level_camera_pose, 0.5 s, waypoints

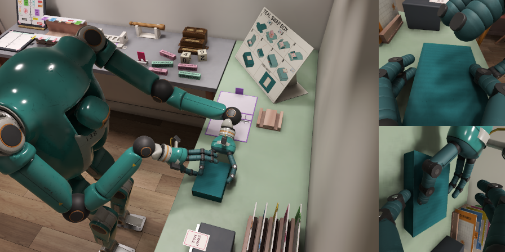R 3 909 658, 81 58 7, 59 -80 -8, 106, tips 0 -60 146, 12 63 147, -12 63 147. L 45 942 638, -31 41 -86, -95 -4 32, 86, tips 0 54 146, 12 -50 147, -12 -49 146. Base. Camera 989, -4 73 69, 100 5 0
R501727415581558507559420492106t500500500i500500500m500500500 L511735410469541414405496532086t500500500i500500500m500500500 B500500500

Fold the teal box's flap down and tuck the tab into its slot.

R497721410581559503559420489103t500499499i500497500m500497500 L512734409469541414406496533084t500499500m500501500
